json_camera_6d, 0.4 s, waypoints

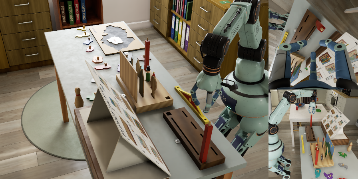R 268 58 1191, -1 81 58, -89 26 -37, 41, tips 0 -28 146, 24 15 146, -25 14 147. Base. Camera 1878, 1 -82 -58
{"arm": {"position": [0.268, 0.058, 1.191], "rotation": [0.452, 0.524, -0.722, -0.892, 0.256, -0.373], "gripper": 0.041, "thumb": [0.000, -0.028, 0.146], "index": [0.024, 0.015, 0.146], "middle": [-0.025, 0.014, 0.147]}, "base": [0.000, 0.000, 0.000]}

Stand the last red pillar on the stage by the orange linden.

{"arm": {"position": [0.281, 0.088, 1.157], "rotation": [0.357, 0.540, -0.762, -0.934, 0.198, -0.298], "gripper": 0.040, "thumb": [0.000, -0.028, 0.146], "index": [0.024, 0.015, 0.146], "middle": [-0.024, 0.014, 0.147]}, "base": [0.000, 0.000, 0.000]}
